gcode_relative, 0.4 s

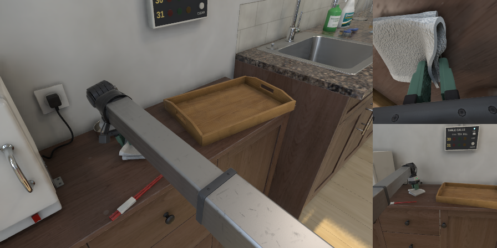R 1112 13 29, -12 -19 -97, 53 82 -23, 16. Camera 487 239 530, 65 -50 -57, -63 -78 -3

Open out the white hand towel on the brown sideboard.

G91 G1 X-2.1 Y-3.3 Z1.2 A0.0 B0.0 C0.0 S12.1
